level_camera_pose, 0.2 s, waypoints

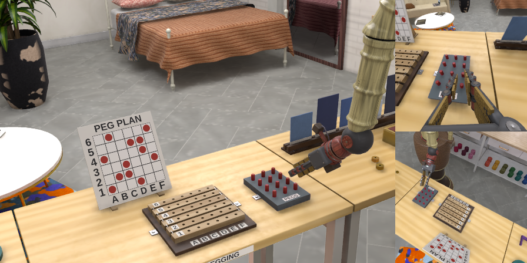R 271 760 1337, -44 66 60, 81 0 59, 18. Camera 851, -2 41 91, 100 5 0
R568690584456566560581500559018

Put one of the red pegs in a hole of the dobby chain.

R568693584456566561581500559018
